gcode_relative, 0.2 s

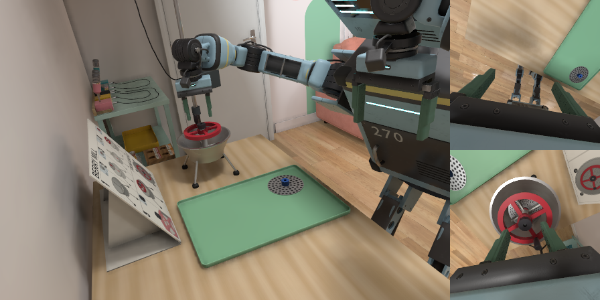R 474 -490 1078, -1 0 -100, 87 -49 -1, 60. L 414 124 1185, 0 0 -100, 0 -100 0, 110. Base. Camera 933 425 1442, -45 -77 -45, -82 56 -14

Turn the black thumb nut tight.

T1 G91 G1 X-1.6 Y1.0 Z40.1
